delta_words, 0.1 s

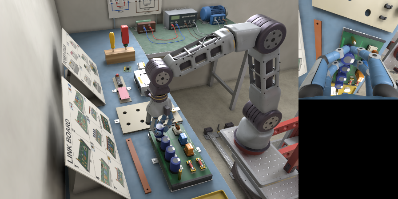R 41 633 623, 4 100 -1, 83 -3 56, 0, tips 21 -3 142, 18 10 144, -18 11 145, -18 -15 145. Base. Camera 715, 0 62 79, 100 0 0

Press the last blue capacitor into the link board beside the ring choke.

R right 3 down 1 away 1 tipnear 1 ccw 1 tipleft 1t497499500i500488494m500487495r500516494
